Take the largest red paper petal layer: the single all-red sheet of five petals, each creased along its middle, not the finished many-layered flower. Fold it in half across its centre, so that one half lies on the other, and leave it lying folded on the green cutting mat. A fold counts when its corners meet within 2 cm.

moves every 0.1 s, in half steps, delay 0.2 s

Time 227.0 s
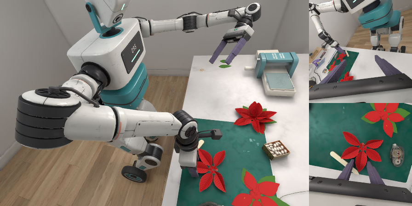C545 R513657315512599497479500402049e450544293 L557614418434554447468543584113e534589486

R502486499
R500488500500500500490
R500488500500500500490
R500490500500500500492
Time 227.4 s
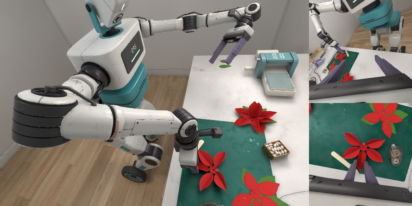C545 R513654315512599497479500402018e449543293 L557614418434554447468543584113e534589486

R500496500499500496500
R500504500498500488500
R500512500498500482500
R500516500496500482500
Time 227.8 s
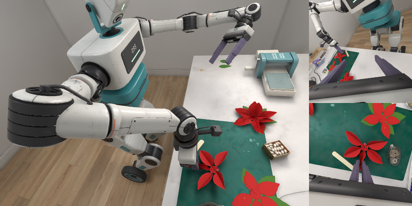C545 R513653315516599496479500402009e447543293 L557614418434554447468543584113e534589486

R500512500498500488500e494496500
R501506502500500494500
hold
R500502500500500500490
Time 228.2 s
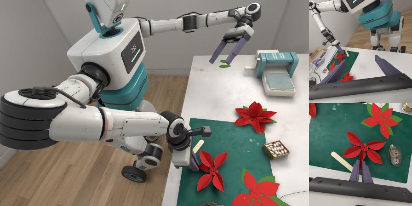C545 R513655315525597495479500402009e444542292 L557614418434554447468543584113e534589486

hold
hold
hold
hold
hold
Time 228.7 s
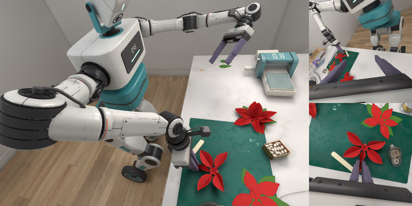C545 R513655315526597495479500402003e444542292 L557614418434554447468543584113e534589486

hold
hold
R499478503 L500500500498498505500
R498454507 L500500500495496508500
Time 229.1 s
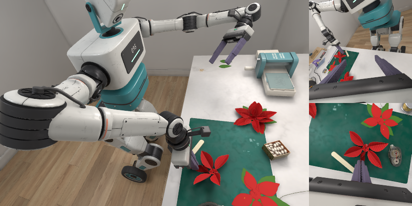C545 R513655315525597495479500402002e444542292 L557614418434554447468543584113e534589486

R500428523499492498500 L497502499492494514500
R501416542499482496500 L496502495492492518500
R500420564500472494500 L490506491490492521500
R501434583502464493500 L486510484490492521500
